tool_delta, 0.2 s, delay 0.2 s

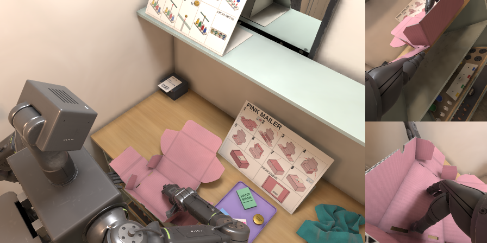R -54 1189 556, -1 100 3, -58 -3 82, 81, tips 14 -9 102, 17 89 104, 3 90 105, -11 90 102, -24 88 86. L -320 1236 634, 21 97 10, -88 23 -41, 24, tips 47 -87 62, 23 -120 82, 4 -129 86, -14 -119 85, -34 -103 72. Base. Camera 2052, 0 77 64, 100 0 0

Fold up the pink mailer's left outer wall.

R501497509504501500490t500502501i500500500m501487502r500500500l500500500 L483479474496507528501t499500500i500499499m500500499r500498496l500500500 B500500501
